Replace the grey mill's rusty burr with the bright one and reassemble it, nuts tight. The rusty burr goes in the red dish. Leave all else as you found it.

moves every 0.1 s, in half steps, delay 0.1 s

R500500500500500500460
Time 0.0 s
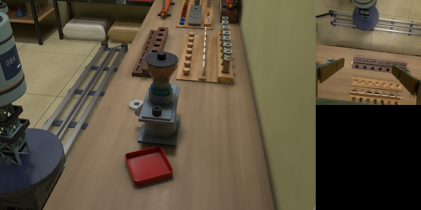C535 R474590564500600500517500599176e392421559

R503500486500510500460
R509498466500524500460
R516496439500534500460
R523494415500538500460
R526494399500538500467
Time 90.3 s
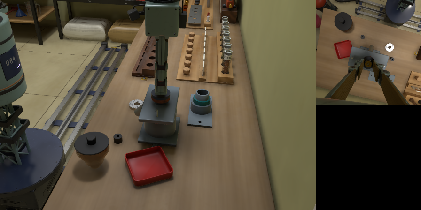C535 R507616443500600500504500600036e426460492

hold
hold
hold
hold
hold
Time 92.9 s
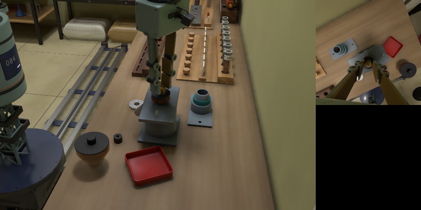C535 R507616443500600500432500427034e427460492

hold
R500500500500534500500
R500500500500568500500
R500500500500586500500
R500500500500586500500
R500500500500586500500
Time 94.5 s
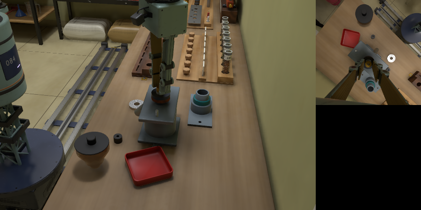C535 R507616443500600500464500593034e426460492

R500500500500584500500
R500500500500584500500
R500500500500584500500
R500500500500586500500
R500500500500586500500
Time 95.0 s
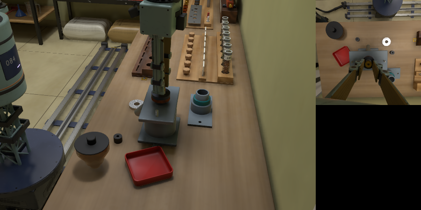C535 R507616443500600500538500592034e426460492

R500500500500586500500
R500500500500584500500
R500500500500584500500
R500500500500584500500
R500500500500586500500
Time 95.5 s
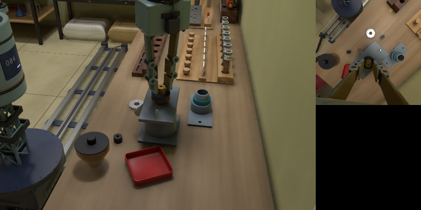C535 R507616443500600499592500540034e426460492

R500502500500586500500
R500502500500584500500
R500500500500584500500
R500498500500586500500
R500500500500584500500
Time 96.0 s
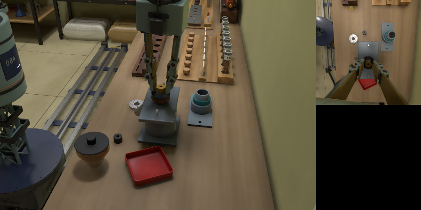C535 R507616443500600500593500464034e427460492

R500500500500584500500
R500500500500586498500
R500500500500586498500
R500500500500584500500
R500500500500584500500
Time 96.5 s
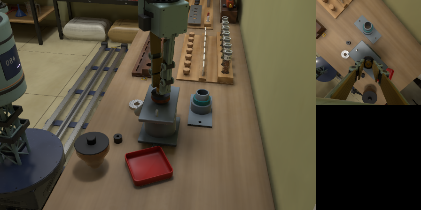C535 R507616443500600500542500409034e426460492

R500500502500584500500
R500500500500586500500
R502502500500580500500
R500500500500550500500
R498498500500518500500
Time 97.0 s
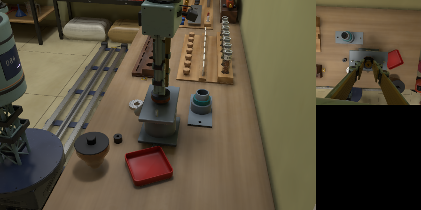C535 R507616443500600500470500405034e427460492

R500500500
R500500500500500500466
hold
hold
hold
hold
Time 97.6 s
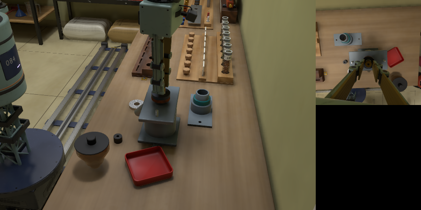C535 R507616443500600500467500406034e426460492

hold
hold
hold
hold
hold
R500500500500466500500
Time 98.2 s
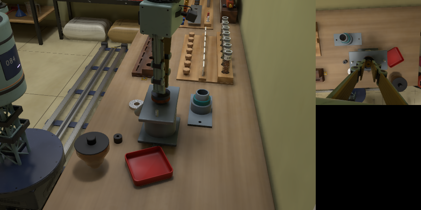C535 R507616443500600500467500406025e426460492

R500500500500430500500
R500500500500414500500
R500500500500416500500
R500500500500416500500
R500500500500414500500
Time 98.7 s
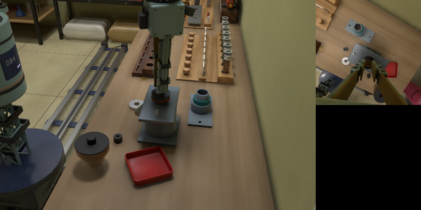C535 R507616443500600500528500404025e426460492

R500500500500414500500
R500500500500416500500
R500500500500416500500
R500500500500414500500
R500500500500414500500
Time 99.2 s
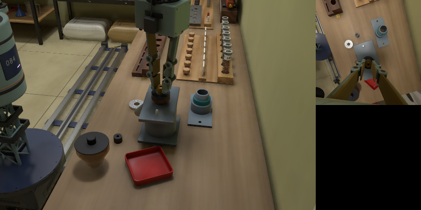C535 R507616443500600500587500451025e426460492

R500500500500416500500
R500500500500414500500
R500500500500414500500
R500500500500416500500
R500500500500416500500
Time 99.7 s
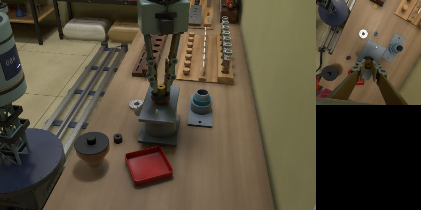C535 R507616443500600500597500526025e426460492

R500500500500414500500
R500500500500414500500
R500500500500414500500
R500500500500416500500
R500500500500416500500
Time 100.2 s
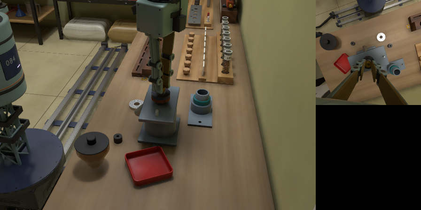C535 R507616443500600500551500586025e426460492

R500502500500416500500
R500502500500414500500
R500502500500414500500
R500502500500414500500
R500502500500414500500
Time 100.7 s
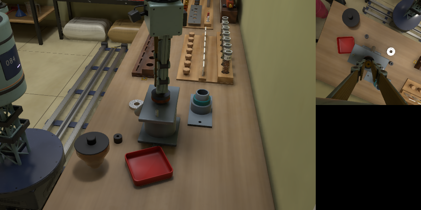C535 R507616443500600500477500597025e426460492

R500502500500416500500
R500502500500416500500
R500502500500414500500
R500502500500414500500
R500502500500414500500
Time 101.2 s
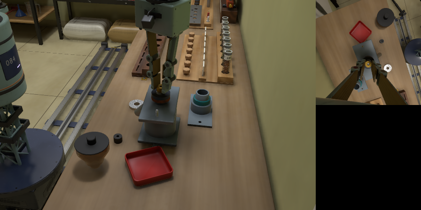C535 R507616443500600500416500554025e426460492

R500502500500416500500
R500502500500416500500
R500502500500414500500
R500502500500414500500
R500502500500416500500
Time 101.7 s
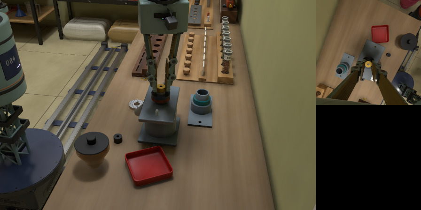C535 R507616443500600500402500480025e426460492

R500502500500416500500
R500502500500420500510
R500502500500448500509
hold
hold
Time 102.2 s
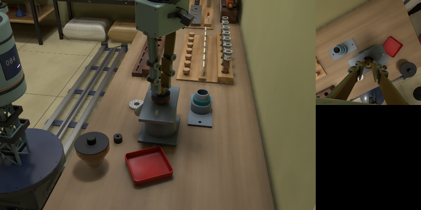C535 R507616443500600500432500427035e426460492

hold
hold
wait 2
R500500500500534500500
R500500500500568500500
R500500500500586500500
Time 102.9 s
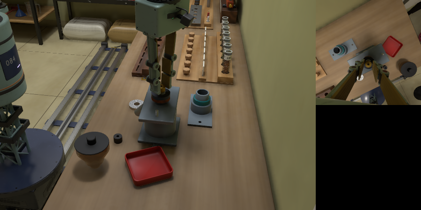C535 R507616443500600500426500433034e426460492

R500500500500586500500
R500500500500586500500
R500500500500584500500
R500500500500584500500
R500500500500586500500
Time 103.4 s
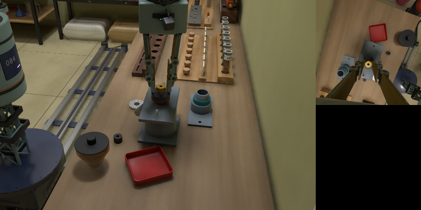C535 R507616443500600500400500504034e426460492

R500500500500586500500
R500500500500586500500
R500500500500584500500
R500500500500584500500
R500500500500584500500
